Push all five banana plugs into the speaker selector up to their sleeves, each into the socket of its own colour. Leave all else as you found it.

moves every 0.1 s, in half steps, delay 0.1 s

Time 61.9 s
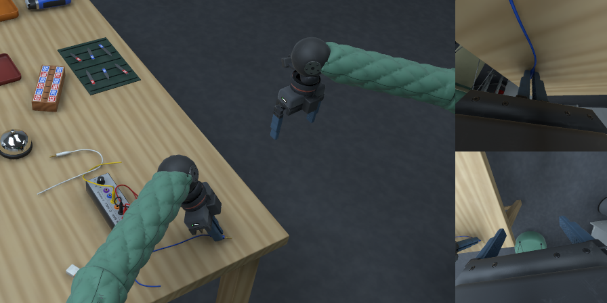C545 R571763544500600500579500562110e696726534 L531798484550587497505501600007e472733364

L488452509500490526500e511450519
L482456514500488533500e514446524
L474458517499486537500e518442529
L470464519499486537500e521444534
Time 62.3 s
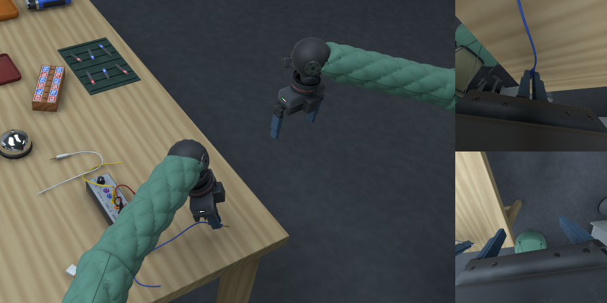C545 R571763544500600500579500562110e696726534 L528788486535594501498500600007e473722365

L466466521496484538500e525446540
L461468523496484538500e528450545
L456470527496484538500e530454549
L452476526494486536500e533456552
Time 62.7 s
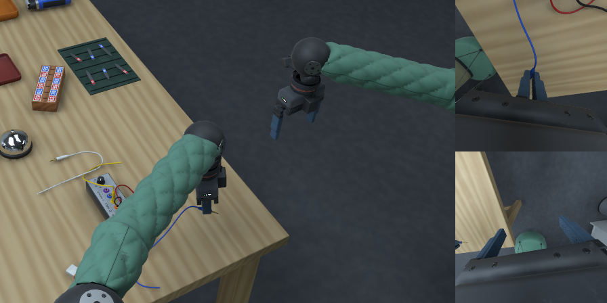C545 R571763544500600500579500562110e696726534 L520782491509600501487500599007e478709371

L449478526493486538500e535462556
L447480525492486537500e537470560
L445482525492484537500
L440486524492484537500
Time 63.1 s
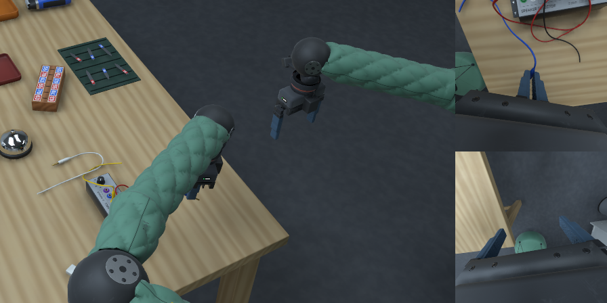C545 R571763544500600500579500562110e696726534 L510778497483598496477500597007e484699379

L441490523489484537500
L441492520487486536500
L440494519487486536500e544496570
L438496515487486536500e546500571
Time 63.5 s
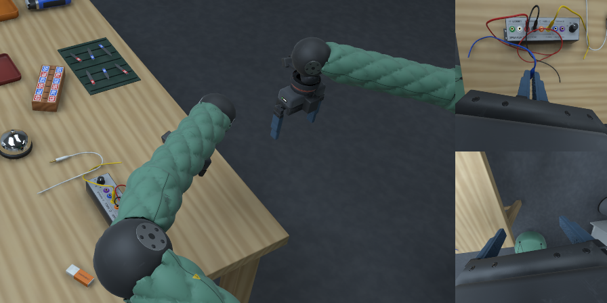C545 R571763545500600500579500562110e696726534 L498776502460590485465500594007e492694390

L439498510486486534500e544510570
L437502506484484533500e541522571
L438504502484484533500e540528569
L440508499482486532500e539532567
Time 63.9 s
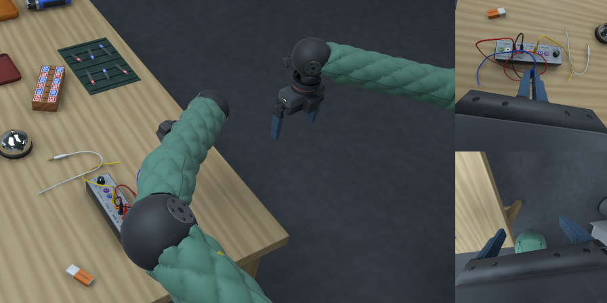C545 R571763544500600500579500562110e696726534 L484776505442576471455500589007e500693401

L442510493481486531500
L443510485483488528500
L446510478487490523500
L456510478492494514500
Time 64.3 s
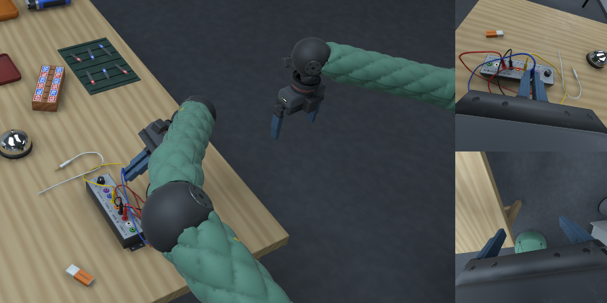C545 R571763545500600500579500562110e696726534 L472777505431557456446500584007e506696411

L471508482495498506500
L484502488
hold
hold
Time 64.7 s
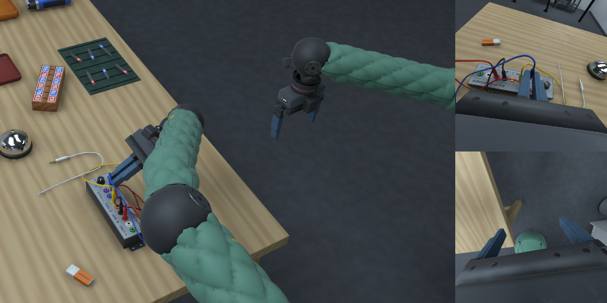C545 R571763544500600500579500562110e696726534 L465780502428550452444500583007e506699411

hold
hold
L500498497
hold
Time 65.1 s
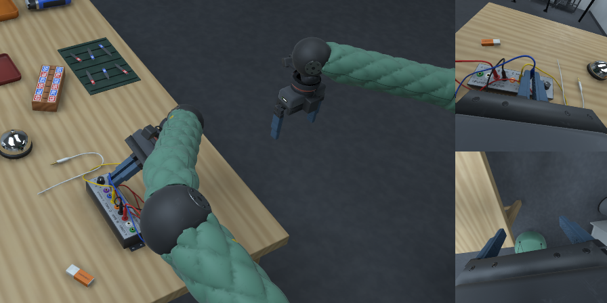C545 R571763545500600500579500562110e696726534 L465780502428550452444500583007e505699411

hold
hold
hold
hold
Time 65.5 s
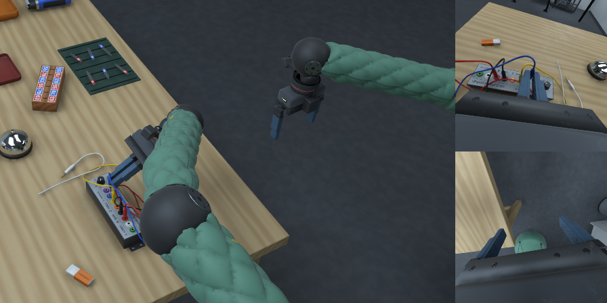C545 R571763544500600500579500562110e696726534 L465780502428550452444500583007e505699411

hold
hold
hold
hold
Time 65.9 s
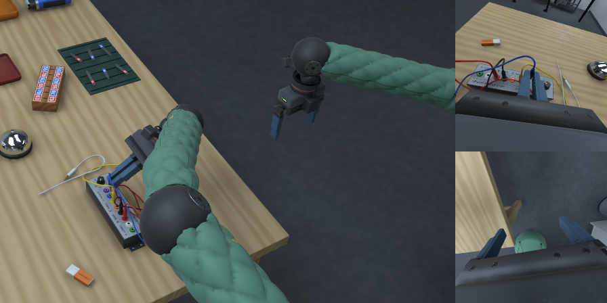C545 R571763544500600500579500562110e696726534 L465780502428550452444500583007e505699411

hold
hold
hold
hold
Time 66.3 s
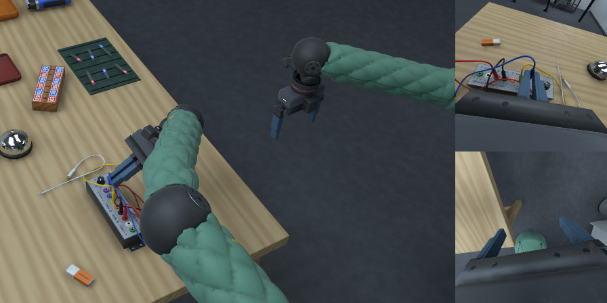C545 R571763544500600500579500562110e696726534 L465780502428550452444500583007e505699411

hold
hold
hold
hold
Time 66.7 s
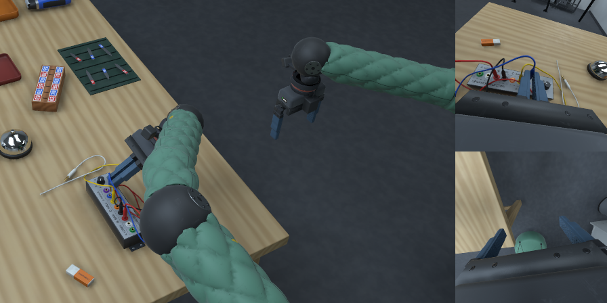C545 R571763544500600500579500562110e696726534 L465780502428550452444500583007e505699411

hold
hold
hold
hold
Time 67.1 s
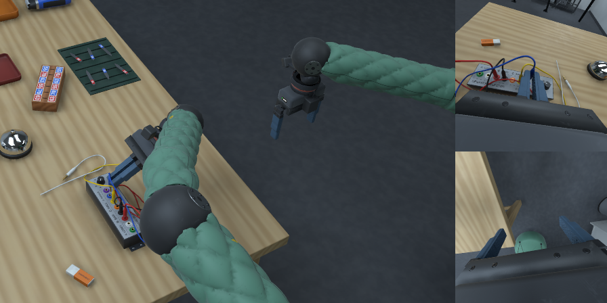C545 R571763544500600500579500562110e696726534 L465780502428550452444500583007e505699411

hold
hold
hold
hold
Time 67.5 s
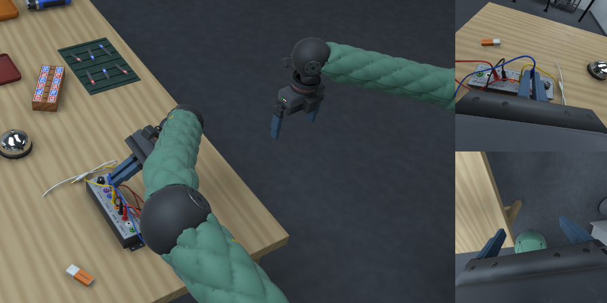C545 R571763544500600500579500562110e696726534 L465780502428550452444500583007e505699411

hold
hold
hold
hold
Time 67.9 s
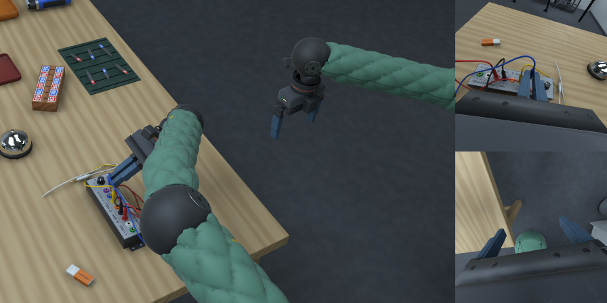C545 R571763544500600500579500562110e696726534 L465780502428550452444500583007e505699411

hold
hold
hold
hold
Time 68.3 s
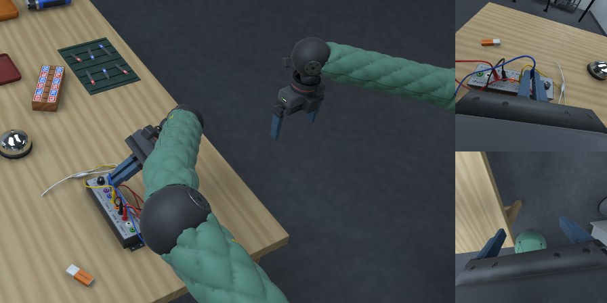C545 R571763544500600500579500562110e696726534 L465780502428550452444500583007e505699411

hold
hold
hold
hold
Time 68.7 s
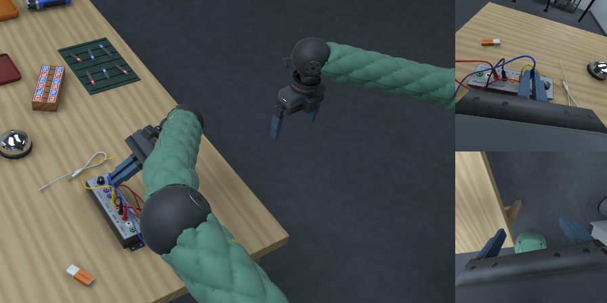C545 R571763544500600500579500562110e696726534 L465780502428550452444500583007e505699411

hold
hold
hold
hold
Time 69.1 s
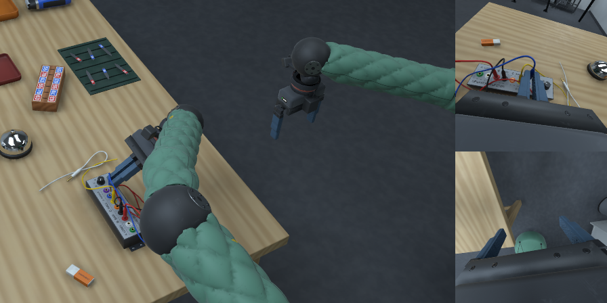C545 R571763544500600500579500562110e696726534 L465780502428550452444500583007e505699411

hold
hold
hold
hold
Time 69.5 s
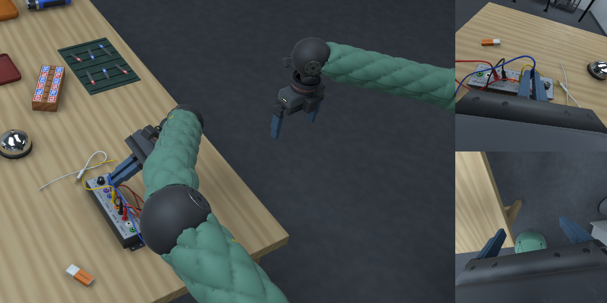C545 R571763544500600500579500562110e696726534 L465780502428550452444500583007e505699411

hold
hold
hold
hold
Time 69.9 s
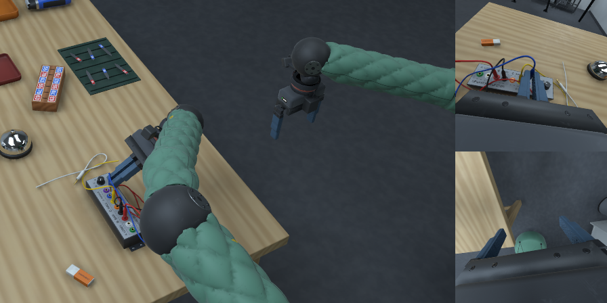C545 R571763544500600500579500562110e696726534 L465780502428550452444500583007e505699411

hold
hold
hold
L498506496498500503500e513522526
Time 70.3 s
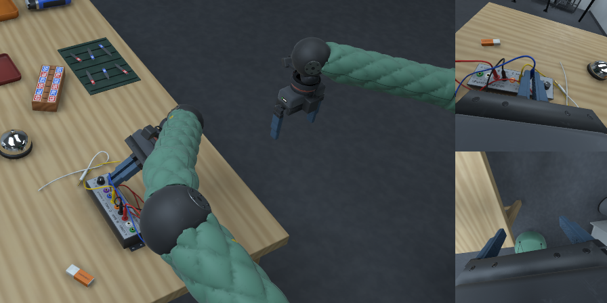C545 R571763544500600500579500562110e696726534 L465780502428550452444500583007e505699411

L498512493496500505500
L499514494496500505500
L498512496
L500512497
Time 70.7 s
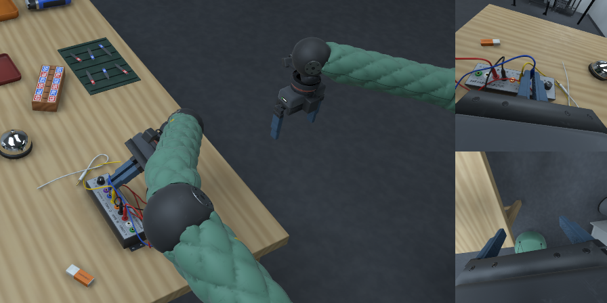C545 R571763544500600500579500562110e696725534 L465782501427548451444500583007e506700413

L500512497501500498500
hold
hold
hold
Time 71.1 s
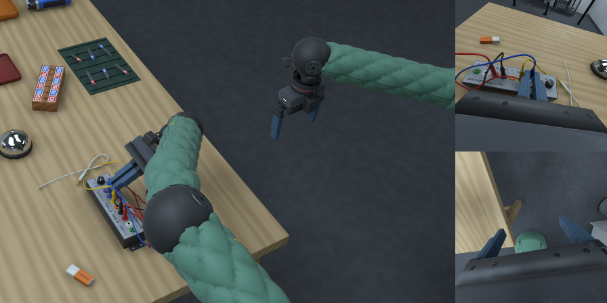C545 R571763544500600500579500562110e696725534 L465784501427548451444500583007e506701413

L500506497
L500512497501500498500
L500516497
L500514497502500497500
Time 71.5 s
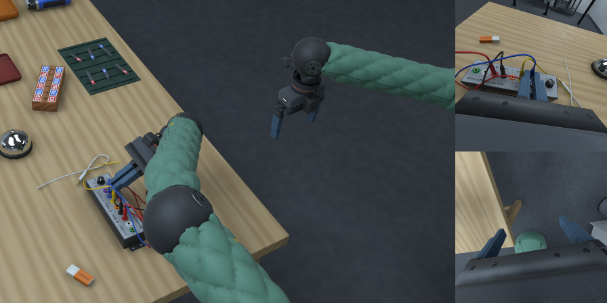C545 R571763544500600500579500562110e696726534 L465785501427548451444500583007e506702413

L500516497
L498518496
hold
hold
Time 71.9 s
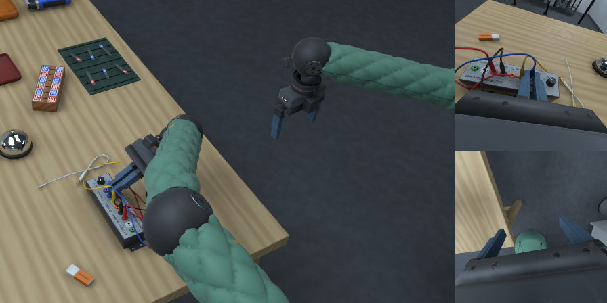C545 R571763544500600500579500562110e696726534 L465787501427548451444500583007e506703414

hold
hold
L498504496502500497510
L498500496502500497504
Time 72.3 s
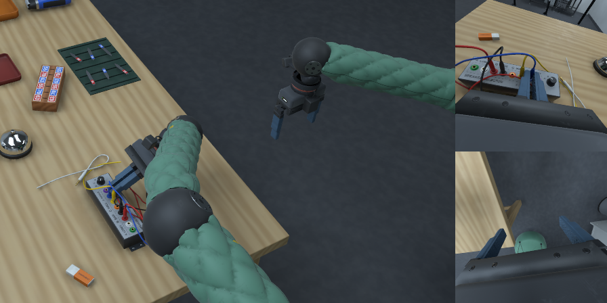C545 R571763544500600500579500562110e696726534 L465787501427548451444500583007e506704414

L498498496
L504496495
L514494501e514514521
L524488511
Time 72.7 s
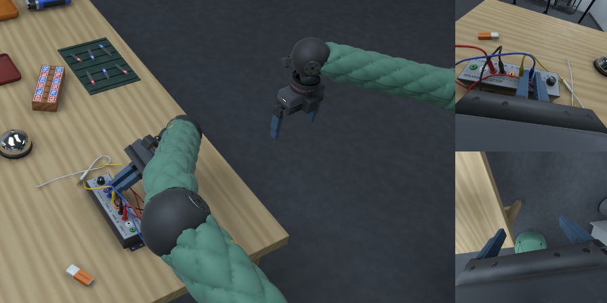C545 R571763545500600500579500562110e696726534 L465787502428549451444500583011e506703413

L535472520
L535458520
L526460515
L515472507
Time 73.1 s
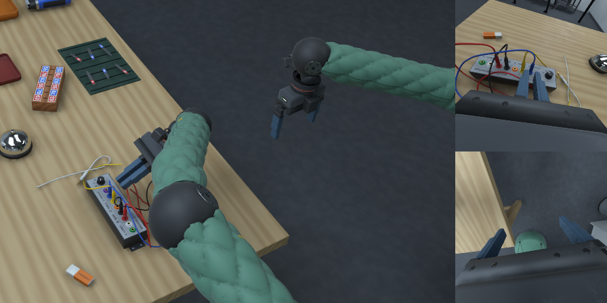C545 R571763545500600500579500562110e696725534 L471782505428549451444500583011e509701416

L506486502
hold
hold
hold
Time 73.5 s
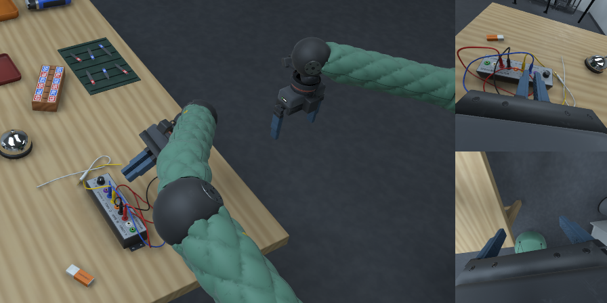C545 R571763544500600500579500562110e696725534 L473779507428549451444500583011e510700416

L508494506502498497503
L515492517505496494505
L509492525510490487500e518534532
L495496526514484483500
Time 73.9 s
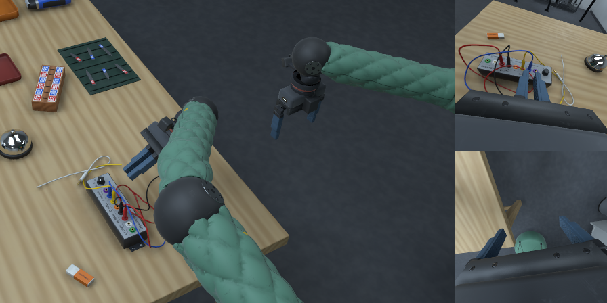C545 R571763544500600500579500562110e696725534 L474778509430551451443500582016e511700417

L469500526517482478500
L449504526521480476505
L429508526524478476500
L421514522526480477500
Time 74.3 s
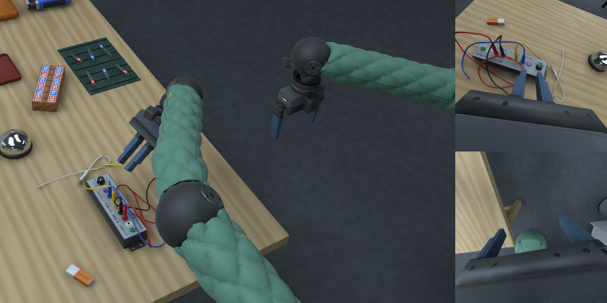C545 R571763544500600500579500562110e696726534 L469779515445567450433500574021e511707420

L421520517524480479500
L426524510523480480500
L442528505524482483500
L460526499520486488500
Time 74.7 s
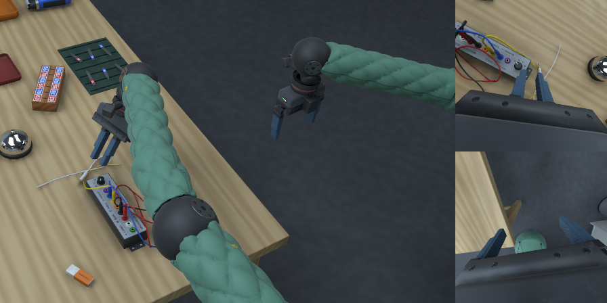C545 R571763544500600500579500562110e696726534 L454783520465582455422501562021e510720423

L475524496515490491500
L488522496508494496500
L497512495504498498500
hold
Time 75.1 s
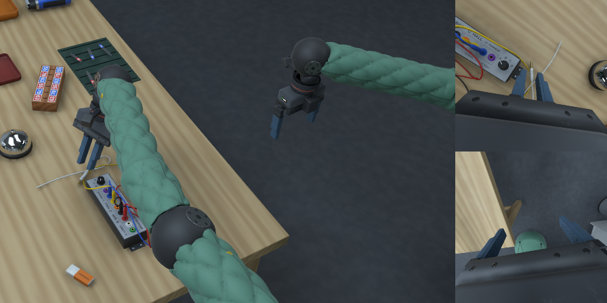C545 R571763544500600500579500562110e696726534 L447789521474589462417500556021e510727424

hold
hold
hold
hold
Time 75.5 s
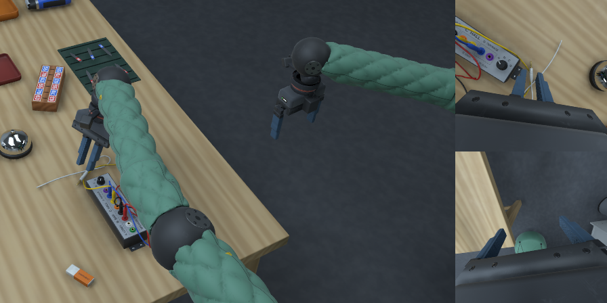C545 R571763544500600500579500562110e696726534 L447789521475589462417500556021e510727424

hold
L498514493505494497500
L493530492509490495500e529546528
L495536491508492496500e526546528
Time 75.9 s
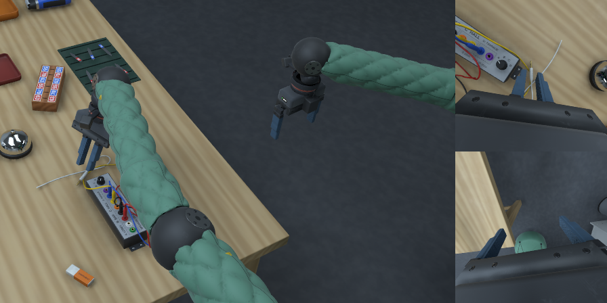C545 R571763544500600500579500562110e696726534 L447790521476590463416500555021e510728424

L499526492e526546528
L503518492
L502508494
hold
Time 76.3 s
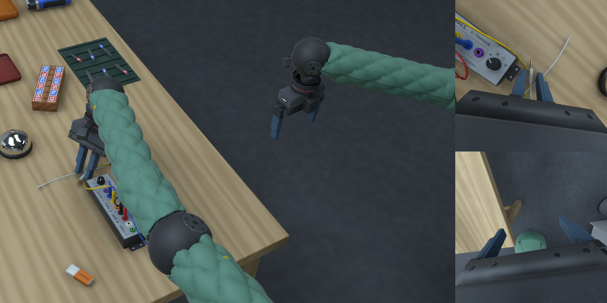C545 R571763545500600500579500562110e696725534 L446797521479591465414500552021e509730423

hold
hold
L503498492500500500479
hold
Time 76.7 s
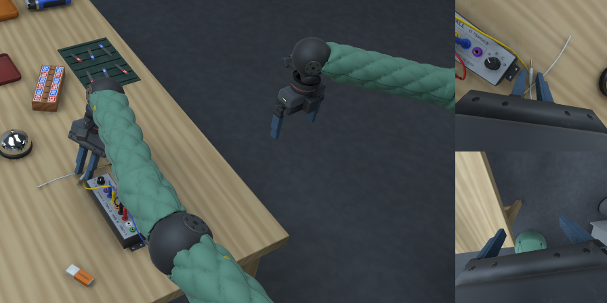C545 R571763544500600500579500562110e696725534 L446797521479591465414500552021e509731424

hold
L502496491
hold
hold
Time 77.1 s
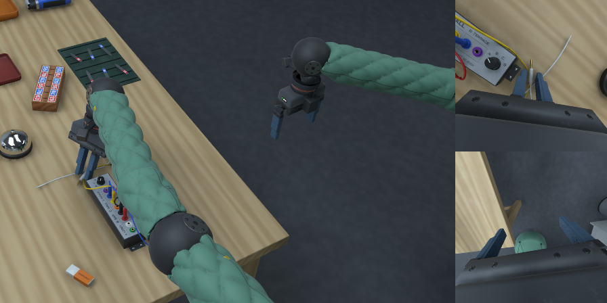C545 R571763544500600500579500562110e696725534 L446798521479591465414500552008e509731424

hold
hold
hold
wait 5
L502480491503500500500
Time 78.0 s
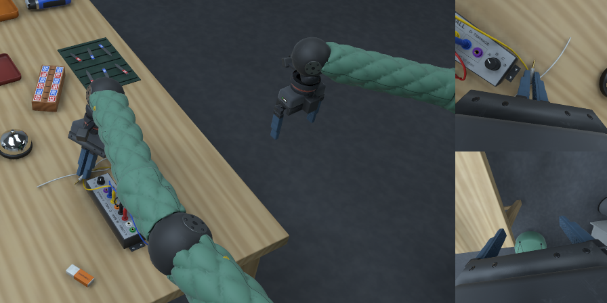C545 R571763544500600500579500562110e696725534 L446797521479591465414500552007e509731424

L503462490
L503436487508498496500
L506426482515498491500
L505420471524498486500e458460449
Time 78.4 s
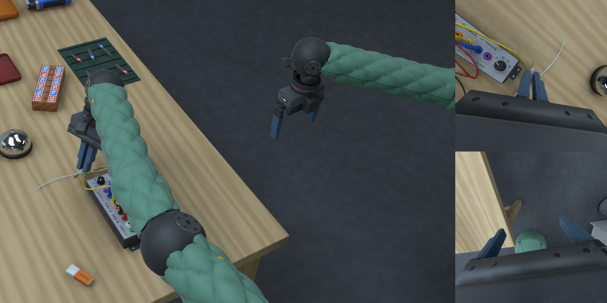C545 R571763544500600500579500562110e696725534 L446789520480593469414499551007e506726420

L508424463529498482500e445460424
R498496496 L512434456533496480500e438470411
L517444450534496479500e435482398
R500498497 L520456445534496479500e438496395
